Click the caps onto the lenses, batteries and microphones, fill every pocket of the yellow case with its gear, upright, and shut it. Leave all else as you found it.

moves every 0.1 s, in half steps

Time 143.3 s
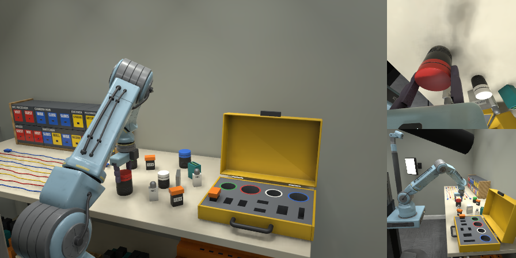C515 R435619523500600500537500593058e459524459

R503452501e503482483
R511430499
R522422496
R547426491
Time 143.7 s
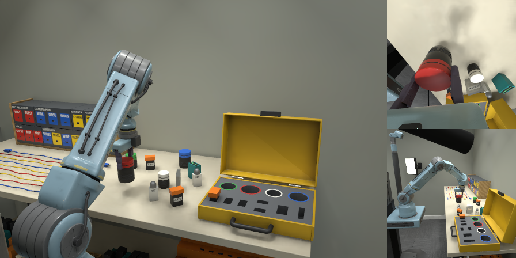C515 R439604522500600501537500593058e459519453

R571440487
R596466484e543486464
R612484479e553496466
R620494477e552502469
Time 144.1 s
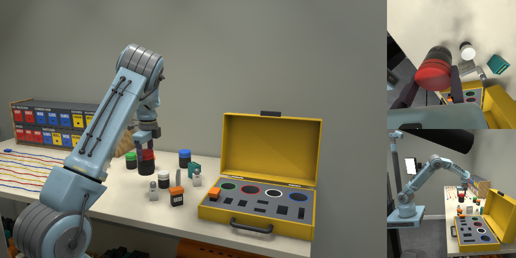C515 R460598519500600501537500593058e468515445

R620496477e549504473
R618498478e548508475
R620498477e549512477
R620498477
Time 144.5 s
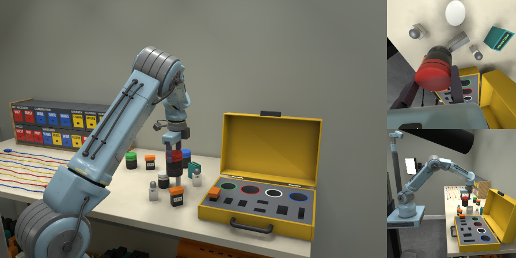C515 R486597514500600501537499593058e478517439

R620498477
R618498478
R616498479e547528487
R618498478e550534490
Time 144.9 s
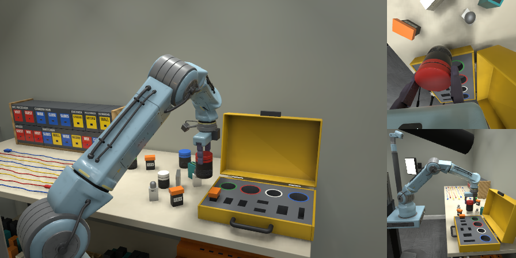C515 R512597509500600501537500593058e488521435

R620498477
R620498477
R616500479
R602510481
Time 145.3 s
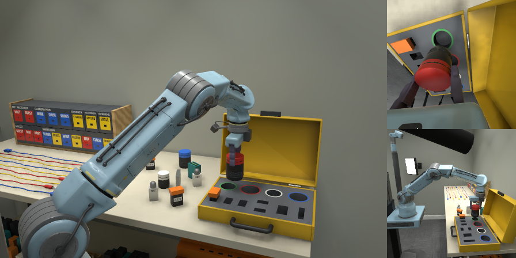C515 R538597505500600501537499593058e498530435

R585522484
R555532490
R524534495
R506520499e511516499
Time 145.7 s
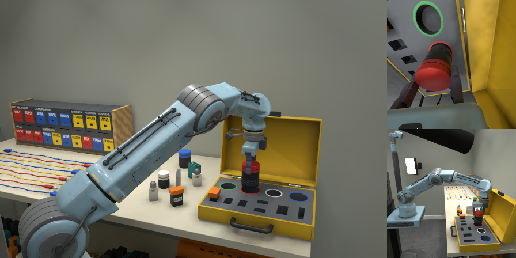C515 R548604503500600501537499593058e503539436

hold
R500498500498500501500
R497498499
hold
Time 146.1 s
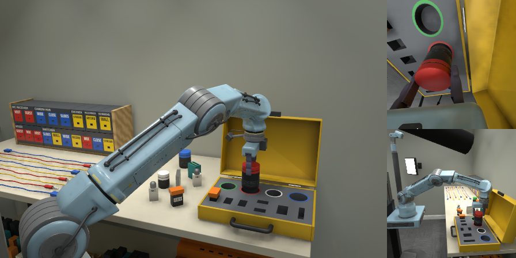C515 R548604503500600500537500593058e504540436

hold
R500498500
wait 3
R500504500
R500508500
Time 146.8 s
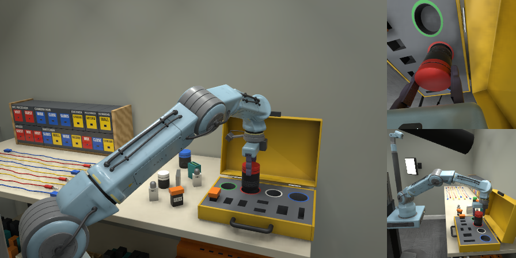C515 R548605503500600500537500593058e504540436

R502510499
R502508499
R500508500
R500508500500498500500
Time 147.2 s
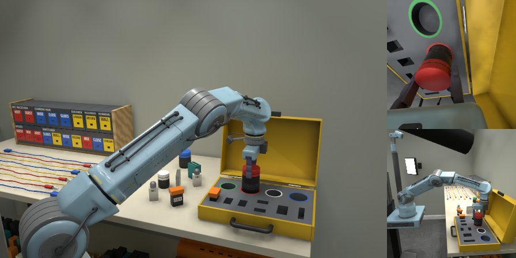C515 R548607503500600500537500593058e504541436

R499508498
R499508498
R500508500
R500508500
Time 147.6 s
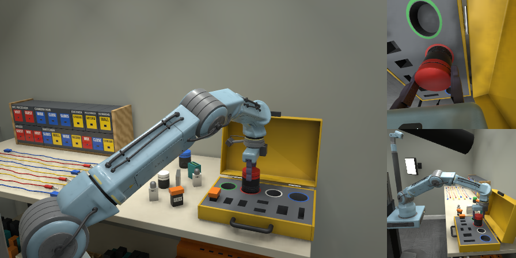C515 R548609503500600500536500593058e505542436

R500508500
R500508500
R500508500
R499510498
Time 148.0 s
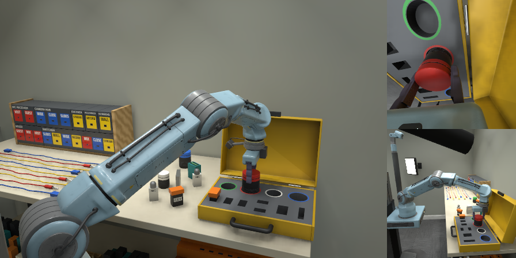C515 R548612503500600500536500593058e505542436

R499510498
R500508500
R500508500
R498508501
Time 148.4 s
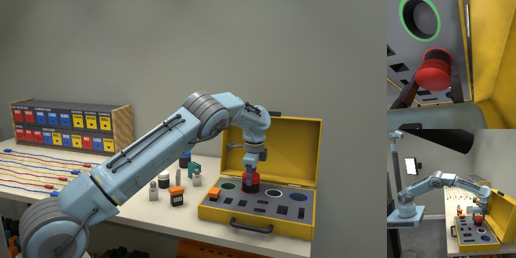C515 R548614503500600500536500593058e506543436

R500510500
R500508500
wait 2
R500498500
hold
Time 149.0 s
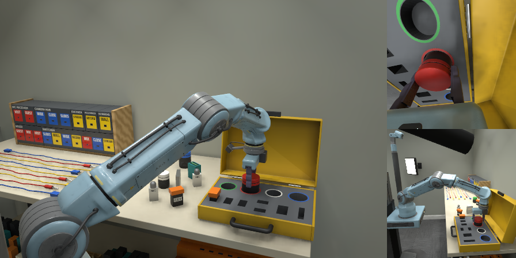C515 R548615503500600500536500593058e506544437

hold
hold
R500500500500500500510
R500500500500500500508
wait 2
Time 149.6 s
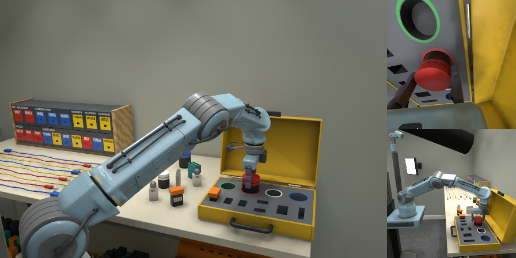C515 R548615503500600500536500593066e506544437

hold
R501500502
R502492504
R499474503
R491458504500502500500
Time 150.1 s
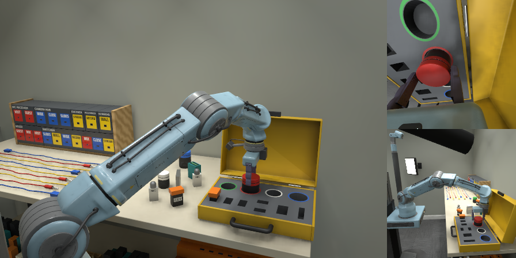C515 R548611504500600500537500593066e505543437

R470454512500504500500
R445466524500506500495
R416484533500508500500
R399502538500510500492e464466512
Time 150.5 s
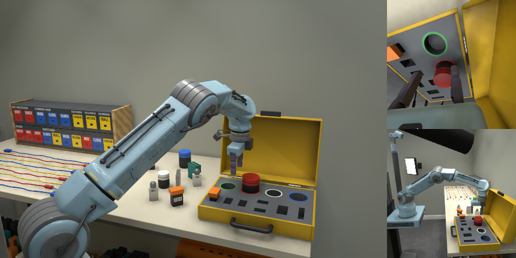C515 R534606509500600500541500591059e499536438

R392508542500510500500e464474517
R391510545500510500497e460478523
R392508544500510500500e458482528
R392508542500510500500e456486529
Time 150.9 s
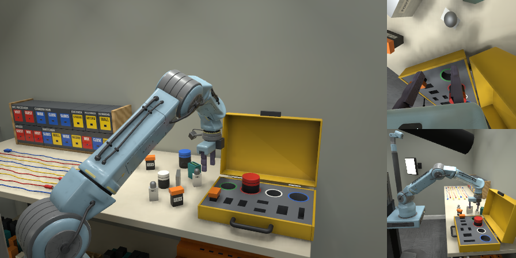C515 R510608518500600500548500587055e491531443

R392508542500510500500
R392508542500510500500
R392508542500510500500
R396510542500510500500
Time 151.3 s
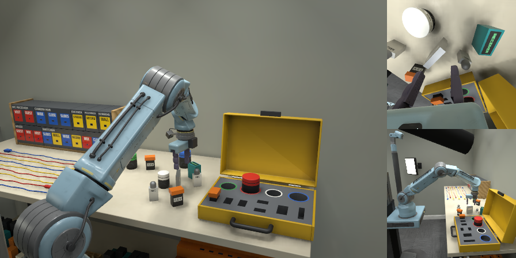C515 R487610527500600500555500583055e480529451

R403512539501508502500e461506534
R420516531501508502500e472510529
R449522519500506500500
R476522509
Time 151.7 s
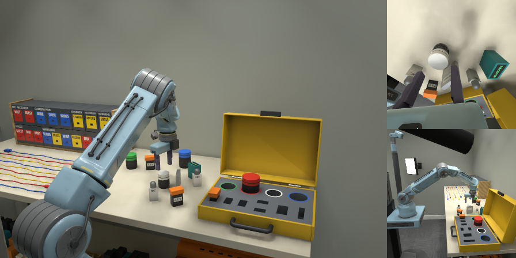C515 R473613533500600500559500581055e473531457

R493514503
hold
hold
hold
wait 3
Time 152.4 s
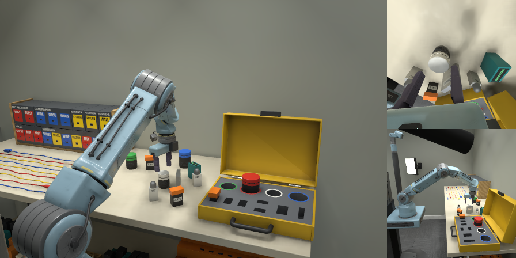C515 R472615533500600500559500581055e472532458

R499514498
R498528496500502500500
R499536498
R499534498
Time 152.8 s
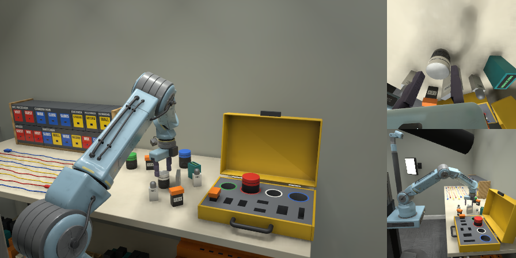C515 R471620533500600500560500580055e473533459

R498530496
R497522495
R498512496
hold
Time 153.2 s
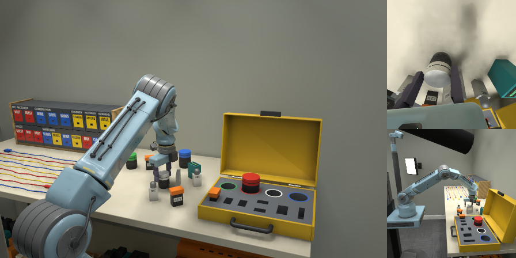C515 R471624532500600500560500580055e473535460

hold
R500500500500500500460
R500500500500500500460
R500500500500500500460
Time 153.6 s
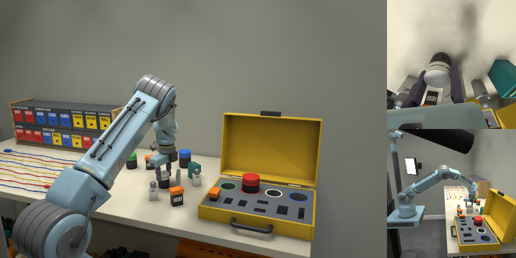C515 R471624532500600500560500580043e473535460

R500500500500500500460
R500500500500500500490
R500500500500500500490
R500500500500500500490
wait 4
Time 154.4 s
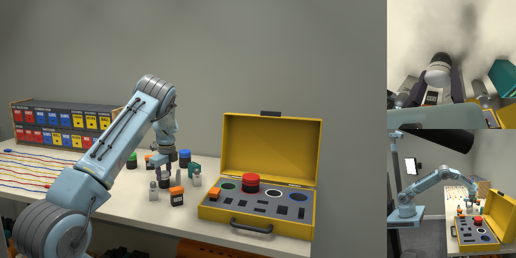C515 R471624532500600501560500580043e473535460

R500476500
R502450499
R509430496e500470476
R520422491e505466469
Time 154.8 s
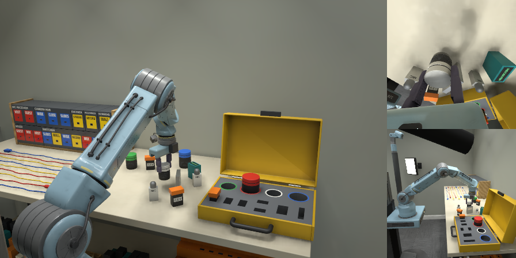C515 R472613531500600501560500580043e472531457

R542424476500502500500
R564436463500504500500
R587458450500506500500
R602476444500508500500
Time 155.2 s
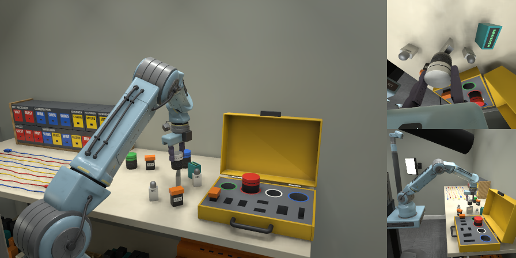C515 R488602523500600501562499578043e476523448

R606486439500508500500e545490450
R608486438500508500500e548496451
R609488440498508501500e544500457
R609488445498506501500e540504463
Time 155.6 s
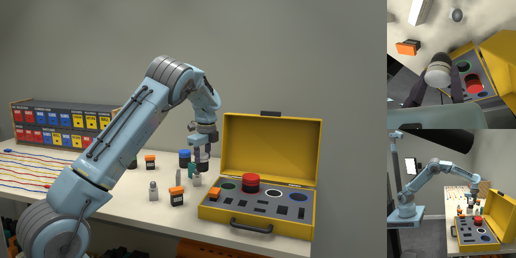C515 R511599510500600500567500574043e486522438

R610488447500508500500e539508466
R611486450500508500500e539514471
R616484455500508500500e542524481
R615484462499510498500e541534489
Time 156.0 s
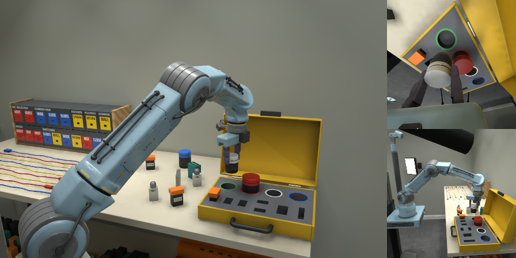C515 R536596500499600500571500570043e495525432

R615484468499510498500
R615486473500510500500
R609504478500510500500
R592526484499510498500
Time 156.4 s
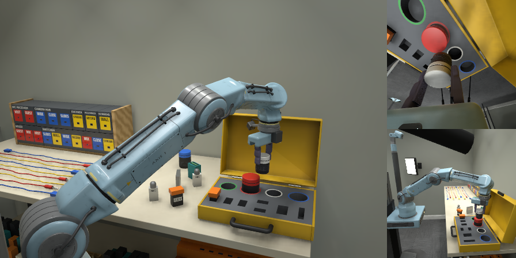C515 R560595494499600500576500564043e504538434

R566548489499508498500
R539562493
R518560496
R506548499
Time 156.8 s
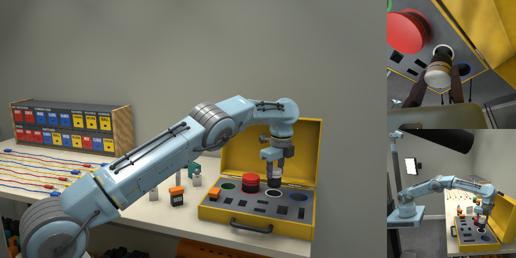C515 R568607493500600500578500562043e509550436

R500528500
hold
hold
R500498500
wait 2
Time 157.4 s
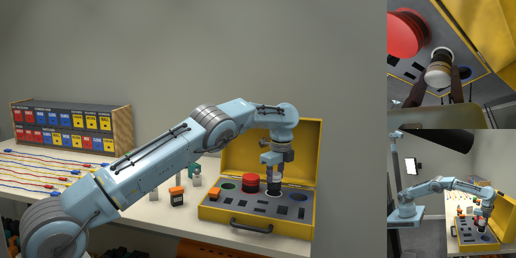C515 R568610493500600500578500562043e510551436

hold
R500502500
R500506500
R500510500
R500510500
